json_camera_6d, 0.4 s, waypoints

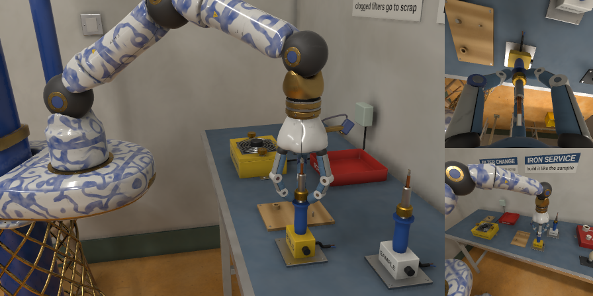R 145 82 737, 4 93 35, -21 35 -91, 28, tips 0 -23 147, 20 11 147, -18 10 146. Base. Camera 474, -5 -93 -35
{"arm": {"position": [0.145, 0.082, 0.737], "rotation": [0.976, 0.036, -0.214, -0.212, 0.353, -0.911], "gripper": 0.028, "thumb": [0.000, -0.023, 0.147], "index": [0.020, 0.011, 0.147], "middle": [-0.018, 0.010, 0.146]}, "base": [0.000, 0.000, 0.000]}

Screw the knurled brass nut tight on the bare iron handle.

{"arm": {"position": [0.145, 0.082, 0.738], "rotation": [0.715, -0.274, 0.644, 0.698, 0.226, -0.679], "gripper": 0.030, "thumb": [0.000, -0.023, 0.146], "index": [0.021, 0.012, 0.147], "middle": [-0.020, 0.011, 0.146]}, "base": [0.000, 0.000, 0.000]}
